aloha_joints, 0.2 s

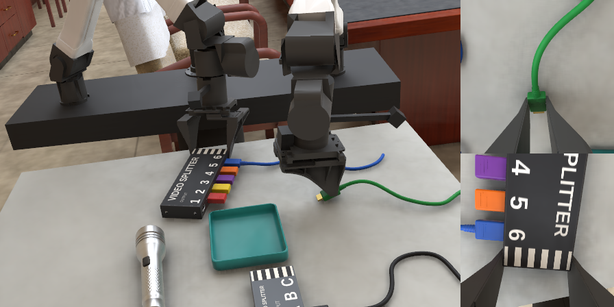R joints 60 35 99 44 100 -106, 326 23 20, 17 -4 -98, -25 -97 0, 70. L joints 12 49 70 63 83 -71, 495 229 23, -5 -11 -99, 99 12 -6, 19. Camera 1270 110 513, -88 -5 -47, 1 99 -11
[0.211, 0.849, 1.219, 1.101, 1.455, -1.238, 0.25, 1.050, 0.603, 1.721, 0.771, 1.739, -1.848, 0.93]

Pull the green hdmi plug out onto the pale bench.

[0.208, 0.843, 1.218, 1.102, 1.317, -1.317, 0.19, 1.050, 0.604, 1.721, 0.771, 1.744, -1.873, 0.80]
